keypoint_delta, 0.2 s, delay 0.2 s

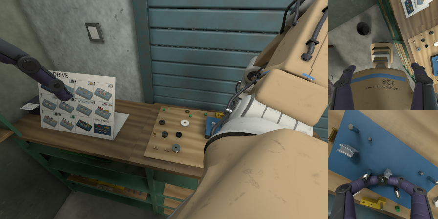R 328 496 451, 0 100 0, -97 0 -23, 15, tips 0 -17 129, 0 14 130. L -189 105 102, 0 100 0, 58 0 81, 126, tips 0 75 146, 0 -74 147. Base. Head -54 40. Camera 542, 0 65 76, 100 0 0

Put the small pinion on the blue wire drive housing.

R500502500485500498514500504t500506497i500490495 L500500500 B500500500 E500500
